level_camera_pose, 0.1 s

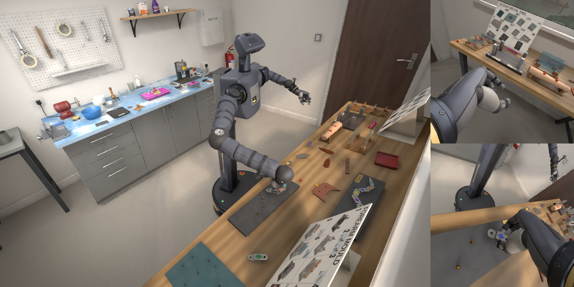R 214 777 711, 0 100 1, 11 0 99, 6, tips 14 33 124, 15 64 125, 6 45 63, -10 42 56, -22 41 51. L 649 723 1523, -2 61 -79, -100 -1 2, 15, tips 15 -26 124, 15 -68 126, 7 -43 74, -10 -40 66, -21 -39 60. Base. Camera 824, -5 56 82, 100 9 0
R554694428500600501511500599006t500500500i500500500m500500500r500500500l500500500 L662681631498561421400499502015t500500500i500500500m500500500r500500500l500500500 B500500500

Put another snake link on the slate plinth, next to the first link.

R554695428500600500511500599000t501512497i502488496 Ll500500499
